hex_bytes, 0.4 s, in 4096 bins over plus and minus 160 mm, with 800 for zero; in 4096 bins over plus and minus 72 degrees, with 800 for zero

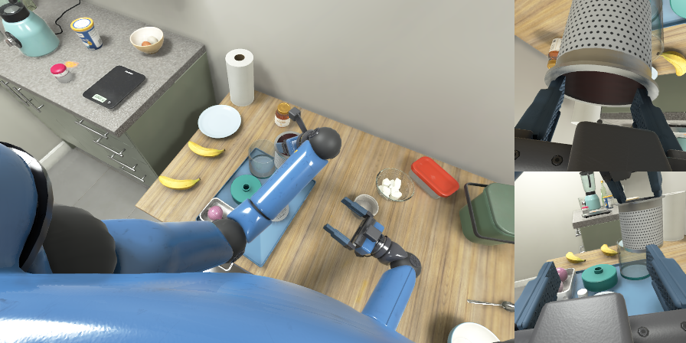R 236 704 255, -78 -13 61, 62 -1 78, 94. L 109 653 474, -21 79 57, -93 1 -36, 73. Base. Camera 917, 0 87 49, 100 0 0

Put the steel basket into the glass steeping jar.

800800800800800800000535A109A67907FF77F1E6800800800
